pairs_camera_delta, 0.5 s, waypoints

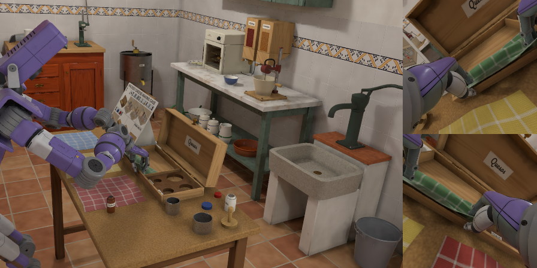R -288 161 1884, -8 93 35, 87 -11 49, 6, tips 15 34 125, 21 55 126, 4 56 126, -13 55 123. L -376 99 2026, -8 93 35, -87 11 -48, 6, tips 15 -34 126, 21 -55 127, 4 -55 126, -13 -54 124. Base. Camera 877, 8 -93 -35

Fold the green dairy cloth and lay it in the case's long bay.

R: position x=-2 y=-4 z=-3 rotation rx=+0.4 ry=+0.3 rz=-0.6 grip=-6 thumb thumb_x=+0 thumb_y=+6 thumb_z=-2 index index_x=+0 index_y=-5 index_z=-2 middle middle_x=+0 middle_y=-4 middle_z=-2 ring ring_x=+0 ring_y=-3 ring_z=-1 | L: position x=-1 y=-3 z=-1 rotation rx=+0.0 ry=-0.3 rz=-0.1 grip=-6 thumb thumb_x=+0 thumb_y=-9 thumb_z=-2 index index_x=-1 index_y=+5 index_z=-2 middle middle_x=-1 middle_y=+2 middle_z=-2 ring ring_x=+1 ring_y=+6 ring_z=-2 | base forward=+0 left=+0 turn_left=+0.0
